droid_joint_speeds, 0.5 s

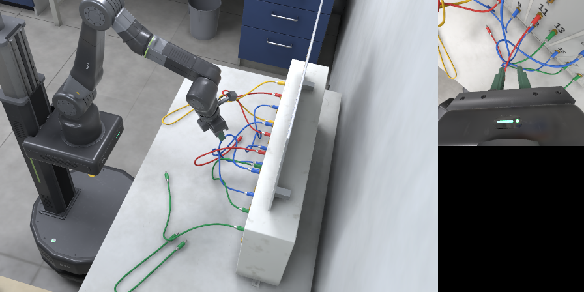R joints 1 28 80 17 60 -56, 591 -17 1024, 23 24 -94, 74 -67 1, 26. Torso joints 430. Base. Camera 805 -1040 2190, -13 64 -76, 96 27 6

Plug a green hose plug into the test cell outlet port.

[0.31, 0.03, 0.32, 0.19, 0.20, -1.68, 0.76, 0.000, 0.000, 0.000, 0.000]
